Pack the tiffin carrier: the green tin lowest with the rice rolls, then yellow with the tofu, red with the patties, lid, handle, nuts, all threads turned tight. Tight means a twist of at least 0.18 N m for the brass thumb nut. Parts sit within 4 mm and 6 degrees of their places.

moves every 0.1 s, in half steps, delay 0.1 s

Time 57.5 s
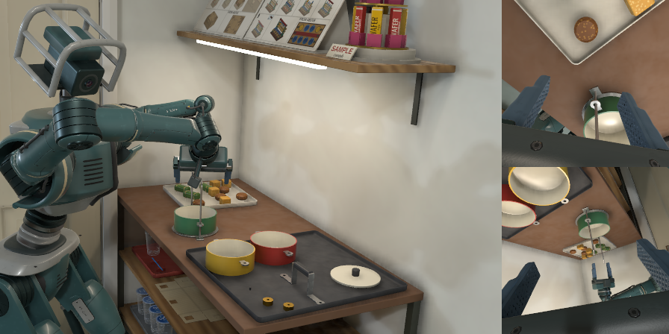C514 R476604632494569572400500491110e423555543 L460638782493599490589501454077e389597782

L467536593498508501500
L468534591498508501500
L467534593496506501500
L467536595495506503500
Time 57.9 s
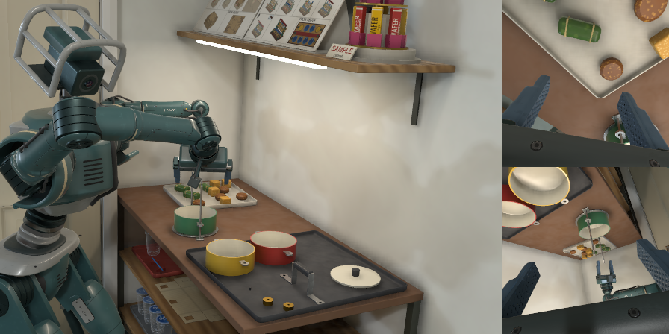C514 R476604632494569572400500491110e423555544 L452646802491599488586501449077e388593782

L468536591495508503500
L470540587496508501500e534510506
L475542576498506501500e539514508
L483546552500504502500e532514506
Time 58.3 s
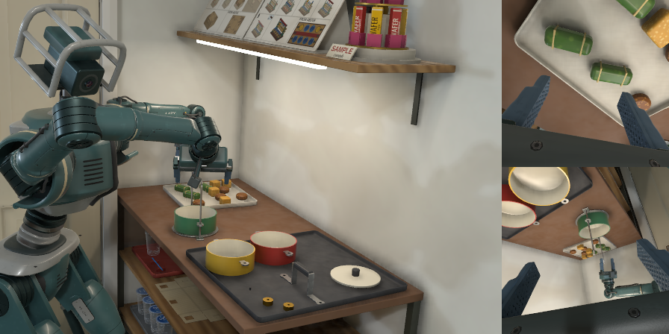C514 R476604632494569572400500491110e423555544 L445654822489598484583500445077e395594783

L492546525
L498530508
hold
hold
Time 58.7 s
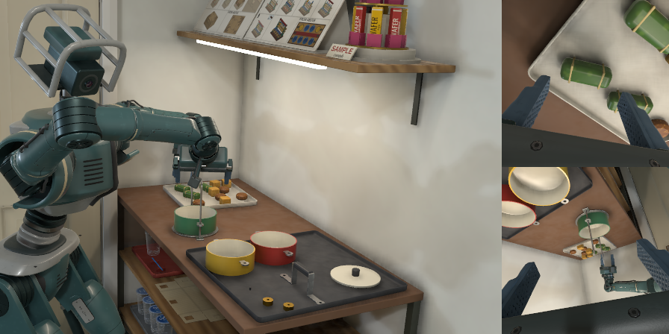C514 R476604632494569572400500491110e423555544 L444661827488598484582501443077e398595783

hold
L499524498
L495548497
L497556497
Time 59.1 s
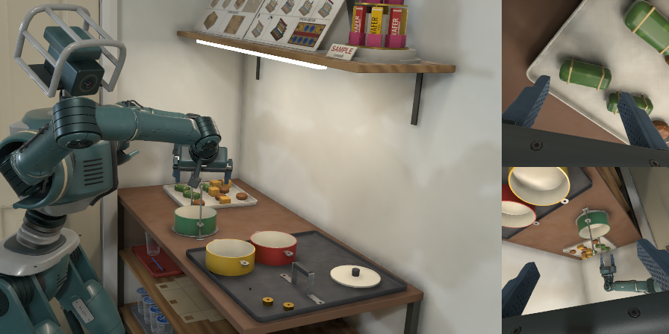C514 R476604632494569572400500491110e423555544 L443665827488598484582501443077e398596783

L498548500499500498500
L500528500
hold
hold
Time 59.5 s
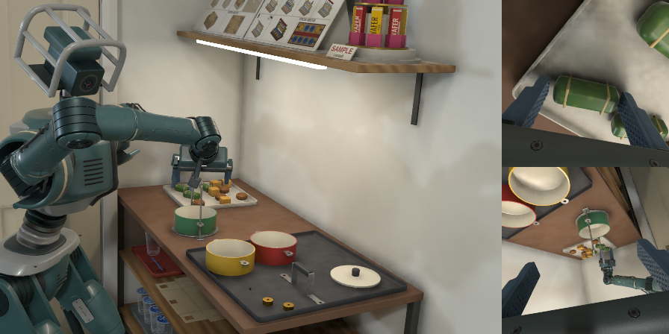C514 R476604632494569572400500491110e423555544 L443673826489598483582500443077e400597783

L500498500502500500497
hold
L500500500500500500497
hold
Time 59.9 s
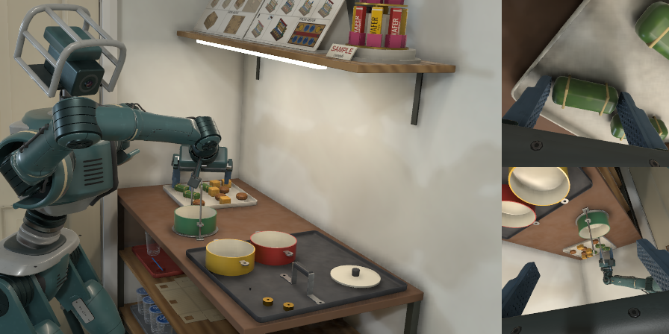C514 R476604632494569572400500491110e423555544 L443673826489598484582500443071e399597783

L500500500500500500497
hold
L500500500500500500497
hold
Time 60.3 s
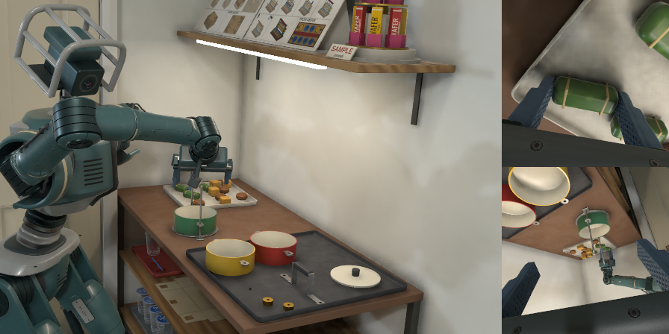C514 R476604632494569572400500491110e423555544 L443673826489598484582500443068e399597783

hold
hold
L500472500
L500438500e484490500
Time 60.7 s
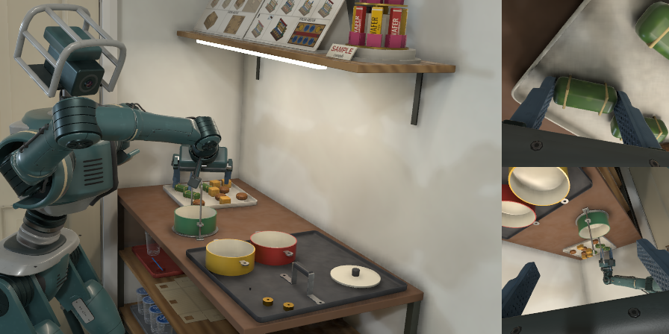C514 R476604632494569572400500491110e423555544 L443671826489598484582500443065e399597783

L498412500500500500497e480488499
Re502504499 L500400500500500500509e486484499
L500396500e492480498
L499394498500500502497
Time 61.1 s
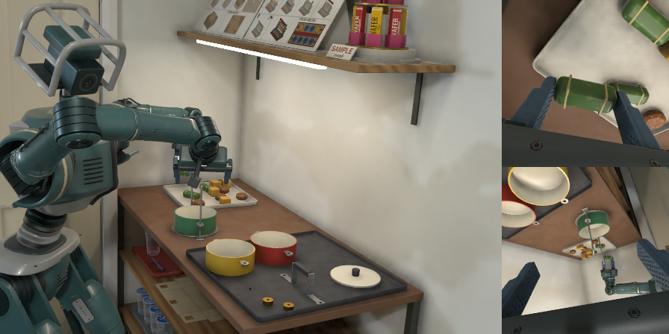C514 R476604632494569572400500491110e423556544 L443650827489598484582500443065e395593783

L501394488498500501509e500462498
L504400474498502501500e495446495
L508412450500504500497e480440491
L511428429500504500500e469436484
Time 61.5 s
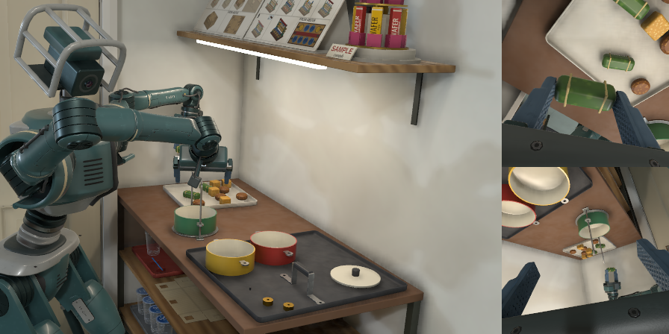C514 R476604632494569572400500491110e423555544 L444629821489598484582500442064e393583782

L514452411500504500500e466434479
L518474399498504500500e469436476
L517492395498504500500e470454478
L518498393498506500500e477478486
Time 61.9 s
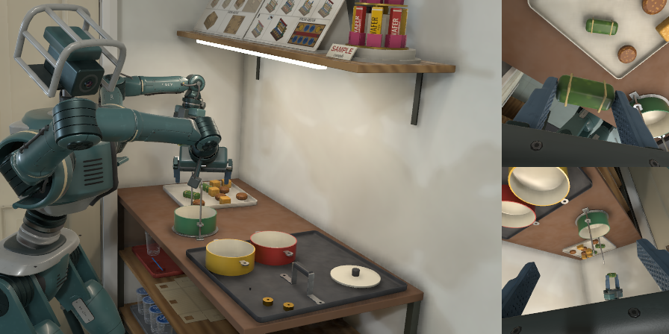C514 R476604632494569572400500491110e423555544 L447622800488598485580501439062e386571777

L518502393498506500500
L518502393498504500500
L517502395498504500500
L517500395498506500500
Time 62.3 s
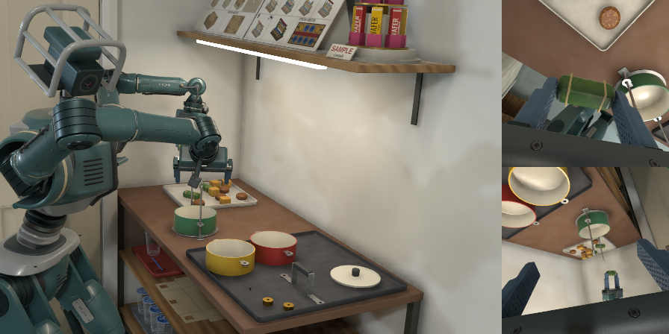C514 R476604632494569572400500491110e423556544 L451622778487598486577501436061e383568776

L518500393498506500500e513508507
L520500392498504500500
L520500394498504500500
L517502395498506501500
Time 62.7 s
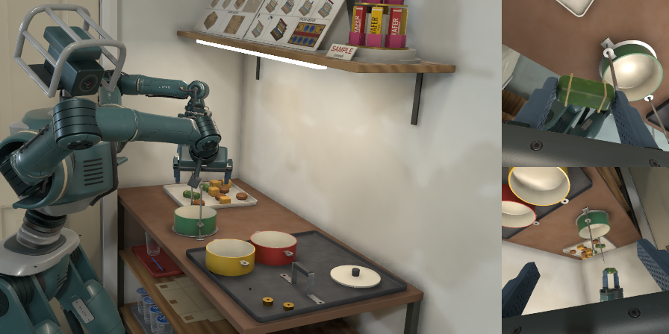C514 R476604632494569572400500491110e423555544 L454622755487598486574500433061e388569777

L517506395498506501500
L519514396498504500500
L517532403498504500500
L514552417498504500500
